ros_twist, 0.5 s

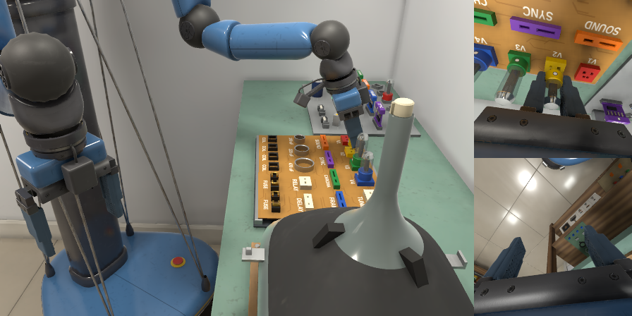R 357 -301 862, 0 0 -100, 14 99 0, 94. L 564 248 810, 30 18 -94, -50 86 0, 26. Base. Camera 782 -547 1221, -48 72 -51, 84 55 -2

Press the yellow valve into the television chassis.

right_twist: {linear: {x: 0.000, y: 0.000, z: 0.000}, angular: {x: 0.00, y: 0.00, z: 0.00}}
right_gripper: {position: 0.094}
left_twist: {linear: {x: -0.010, y: -0.002, z: -0.041}, angular: {x: 0.00, y: 0.01, z: 0.01}}
left_gripper: {position: 0.000}
cmd_vel: {linear: {x: 0.000, y: 0.000}, angular: {z: 0.000}}
